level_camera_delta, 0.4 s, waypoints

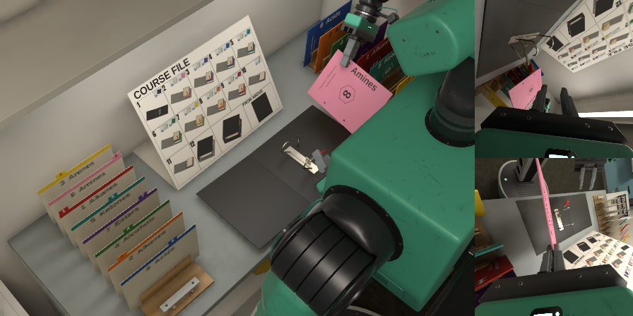R 293 1038 1120, -35 74 -57, -63 -64 -44, 2. L 207 1086 830, -26 9 96, -69 -72 -12, 28. Base. Camera 2086, 0 79 61, 100 0 0

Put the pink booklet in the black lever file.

R504498504500500500498 L444473491453506493500 B500500500
